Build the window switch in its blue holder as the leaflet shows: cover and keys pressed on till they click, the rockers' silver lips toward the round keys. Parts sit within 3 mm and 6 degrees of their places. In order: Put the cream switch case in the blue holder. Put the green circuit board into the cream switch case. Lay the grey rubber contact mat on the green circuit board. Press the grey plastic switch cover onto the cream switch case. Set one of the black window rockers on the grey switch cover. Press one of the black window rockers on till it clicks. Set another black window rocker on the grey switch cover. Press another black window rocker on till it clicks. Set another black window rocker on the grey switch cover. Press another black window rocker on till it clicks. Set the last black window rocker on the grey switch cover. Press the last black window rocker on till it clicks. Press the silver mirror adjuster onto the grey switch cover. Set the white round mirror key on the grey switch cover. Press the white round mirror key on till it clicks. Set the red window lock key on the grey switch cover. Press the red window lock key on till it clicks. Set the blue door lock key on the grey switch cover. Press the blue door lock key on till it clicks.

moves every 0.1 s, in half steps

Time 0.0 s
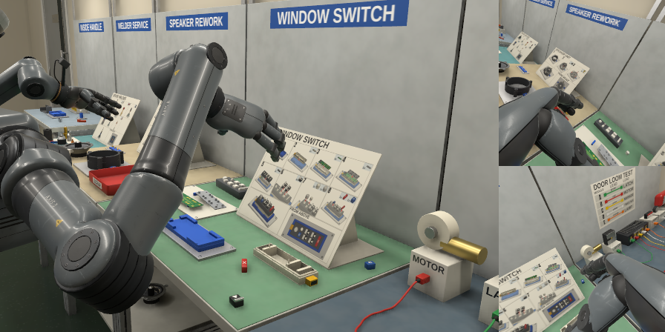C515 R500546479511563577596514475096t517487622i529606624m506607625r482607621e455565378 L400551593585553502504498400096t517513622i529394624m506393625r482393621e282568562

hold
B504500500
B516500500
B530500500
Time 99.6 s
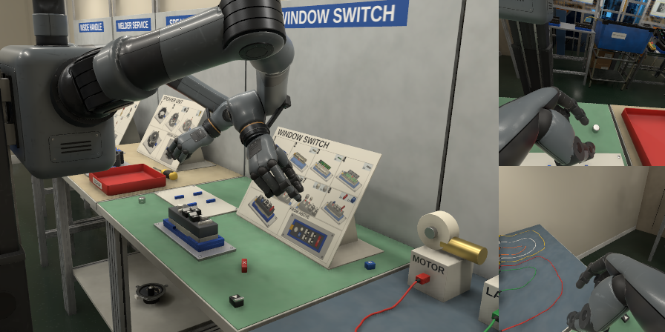C515 R522573475564576487468511406023t517519624i526574625m506544575r487540567e499493432 L445591613456575550566489574015t517475623i525432625m506456575r487459566e412511613

R497528529518518495500e517538507
R493532531520522497500e517540507 L500500500
R491534533521526498500e516544509
R489536534523530499500e514552505
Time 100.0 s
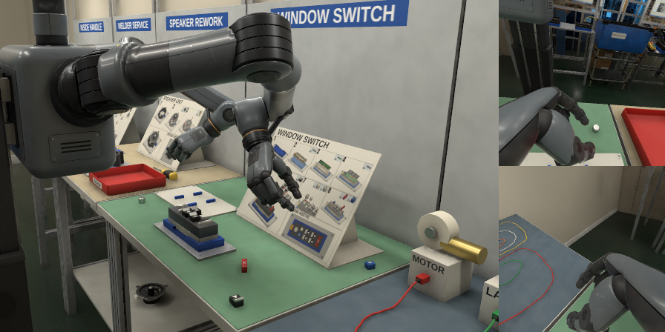C515 R521581482563576486452525416023t517519624i526574625m506544575r487540567e503502435 L445591613456575550566489574015t517475623i525432625m506456575r487459566e412511613

R485538531523534502500e511558498
R484540530523538502500e509562501
R480542528524542504500e505566493
R479542527523546506500e500572490 Le500500500
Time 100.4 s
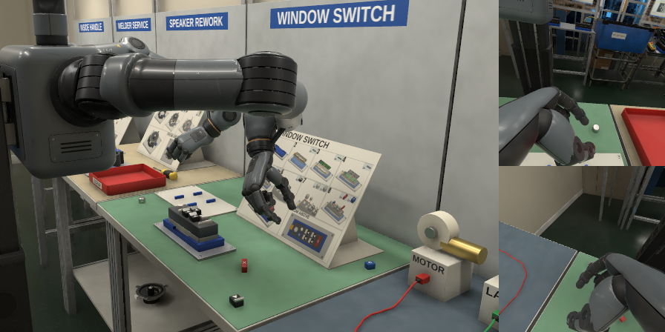C515 R517590489557580481429536440023t517519624i526574625m506544575r487540567e505516435 L445591613456575550566489574015t517475623i525432625m506456575r487459566e412511613

R478542521521550508500e494572484
R478540514519554508500e488576482
R480538508516558511500e483574479
R482538502515560513500e477572474
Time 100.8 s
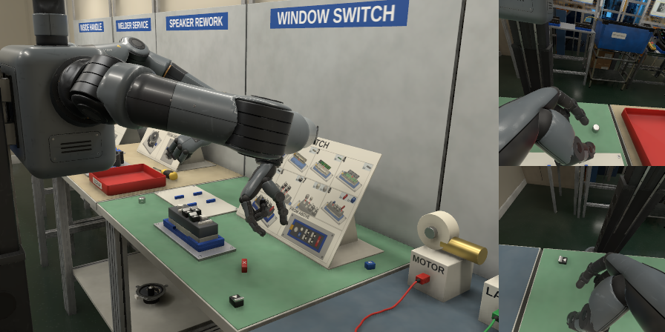C515 R511599492540587471408535481023t517519624i526574625m506544575r487540567e503532432 L445591613456575550566489574015t517475623i525432625m506456575r487459566e412511613

R485536497512562514500e472568470
R488534489508564516500e466566469
R489534480505566518500e461562465
R491532474502566518500e456556465
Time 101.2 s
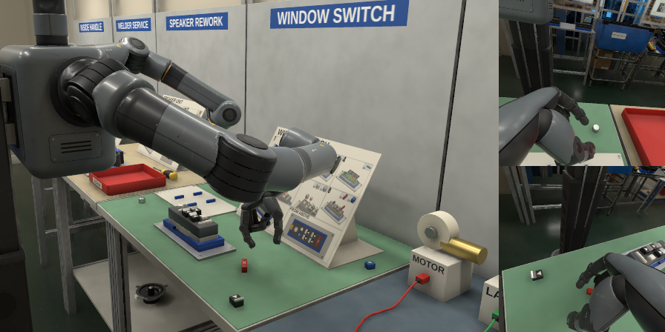C515 R508606488511592462408524530023t517519624i526574625m506544575r487540567e495547425 L445591613456575550566490574015t517475623i525432625m506456575r487459566e412511613

R493530468500564517500e455550463
R495528462497562518500e452544464
R497526459495558518500e453538467
R497524456495554518500e453532467
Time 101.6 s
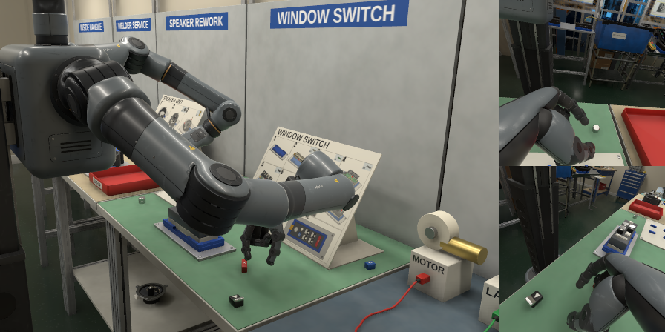C515 R506612480480590462428513569023t517519624i526574625m506544575r487540567e485557417 L445591613456575550566489574015t517475623i525432625m506456575r487459566e412511613

R498522454493550517500e454528468
R499520453492548514500e456522472
R498516454492542514500e460516474
R497514459494534513500e466512479
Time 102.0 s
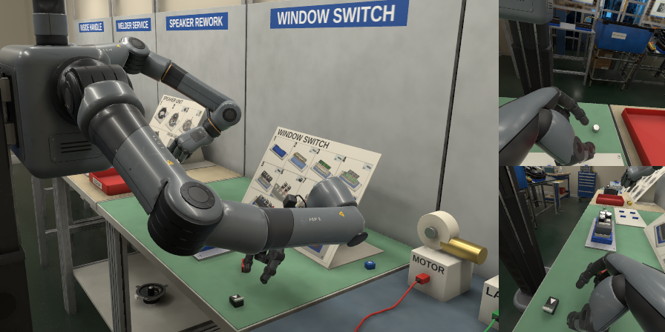C515 R504616470458585468455510589023t517519624i526574625m506544575r487540567e475562411 L445591613456575550566489574015t517475623i525432625m506456575r487459566e412511613

R498512464493528510500e471508482
R498508472494524508500e476506486
R498506479497518505500e481504489
R496504488498510503500
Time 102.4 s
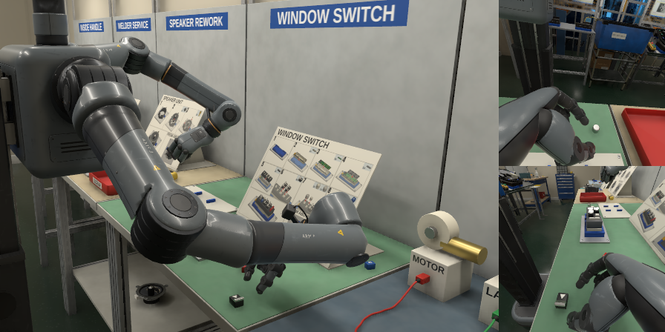C515 R504618465448581473469511594023t517519624i526574625m506544575r487540567e470563407 L445591613456575550566490574015t517475623i525432625m506456575r487459566e412511613

R499502494
hold
hold
hold
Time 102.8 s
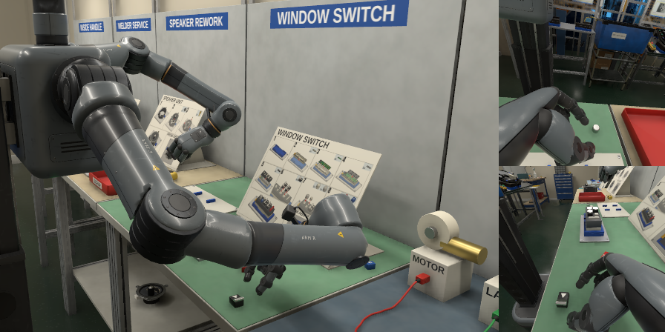C515 R504618465448581473470511595023t517519624i526574625m506544575r487540567e469563407 L445591613456575550566490574015t517475623i525432625m506456575r487459566e412511613

R481506499t500501500i500499500
R462516498t500503500i500498500
R459524496t500509499i499492499m500500498r500500498
R466526496t500502500i500499500m500499500r500500499
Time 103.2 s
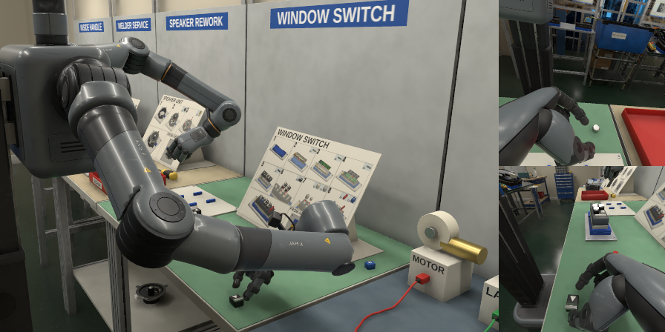C515 R496622464448581473470512595016t517524623i526569624m506544574r487540566e465564405 L444591613456575550566489574015t517475623i525432625m506456575r487459566e412511613

R480526498t500499500m500500501
R493524500m500500501r500500501
R500514500
R500504500
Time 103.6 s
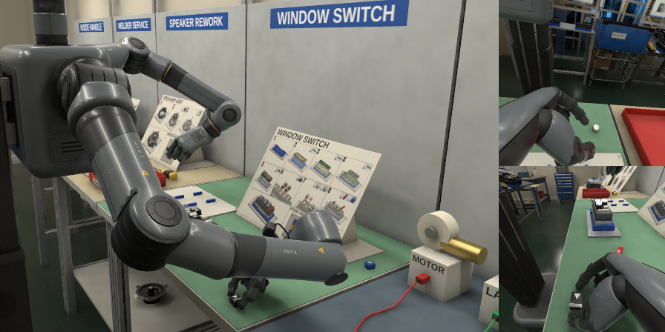C515 R495626464448581473470511595020t517521624i526572625m506544575r487540567e464565405 L445591613456575550566490574015t517475623i525432625m506456575r487459566e412511613

R498500499500498500500
hold
Rt500504500i500498500
Rt500506500i500496500
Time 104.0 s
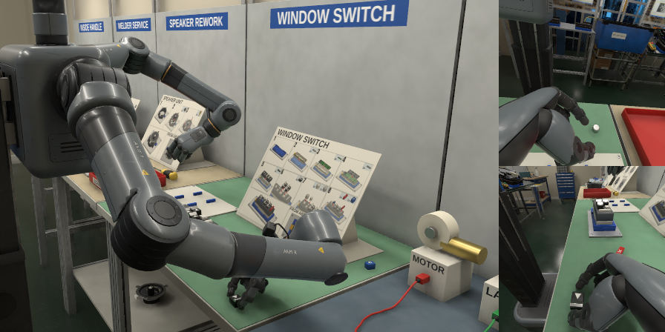C515 R495626464448581473469511594019t517522624i526572625m506544575r487540567e464565405 L445591613456575550566489574015t517475623i525432625m506456575r487459566e412511613

Ri500496500
Rt500505500i500496500
Rt500504500i500496500
Rt500504500i500495500
